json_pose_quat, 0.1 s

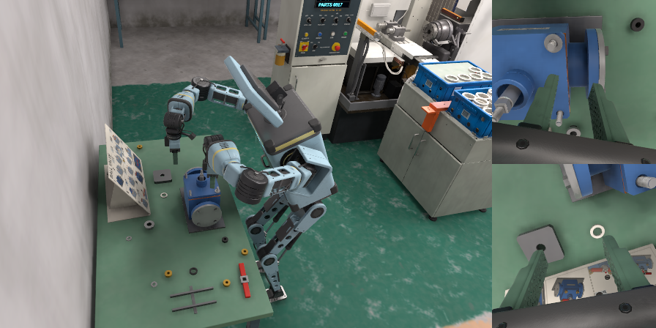R 522 -130 208, 0 0 -100, 11 99 0, 59. L 393 109 238, 1 -1 -100, 26 96 0, 33. Base. Camera 676 1317 1357, -26 -73 -63, -96 27 8
{"right": {"position": [0.522, -0.130, 0.208], "rotation": [0.000, -0.053, -0.999, 0.000], "gripper": 0.059}, "left": {"position": [0.393, 0.109, 0.238], "rotation": [0.004, 0.133, 0.991, -0.002], "gripper": 0.033}, "base": [0.000, 0.000, 0.000]}

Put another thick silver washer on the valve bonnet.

{"left": {"position": [0.411, 0.128, 0.249], "rotation": [0.003, 0.133, 0.991, -0.002]}}
